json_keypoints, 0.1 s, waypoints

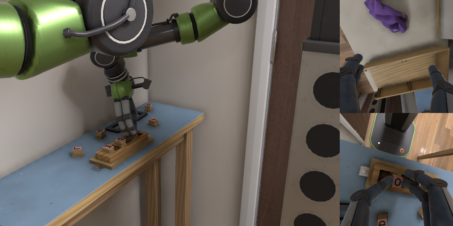R 390 1 53, -33 11 -94, -33 92 23, 17, tips 0 -15 144, 12 24 146, -12 16 147. L 281 728 218, 4 2 -100, 94 -33 3, 126, tips 0 75 145, 12 -74 147, -12 -74 147. Base. Camera -194 788 484, 47 -80 -37, -86 -51 0
{"right": {"points": [429.0, -12.8, 165.2, 395.8, -16.3, 48.4, 383.5, 17.9, 56.9], "thumb": [0.0, -14.6, 144.3], "index": [11.5, 24.0, 146.5], "middle": [-11.5, 15.6, 147.5]}, "left": {"points": [276.7, 725.8, 338.0, 350.1, 703.5, 220.3, 212.5, 752.4, 215.9], "thumb": [0.0, 75.2, 145.4], "index": [11.5, -74.1, 146.5], "middle": [-11.5, -74.1, 146.5]}, "base": [0.0, 0.0, 0.000]}

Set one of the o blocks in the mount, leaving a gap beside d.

{"right": {"points": [436.0, -22.0, 157.8, 394.2, -11.2, 45.3, 386.9, 9.5, 52.3], "thumb": [0.0, -7.9, 141.8], "index": [11.5, 24.1, 146.5], "middle": [-11.5, 5.7, 144.1]}, "left": {"points": [276.9, 725.7, 337.9, 350.4, 703.5, 220.3, 212.8, 752.4, 215.7]}, "base": [-0.4, 0.2, 0.001]}
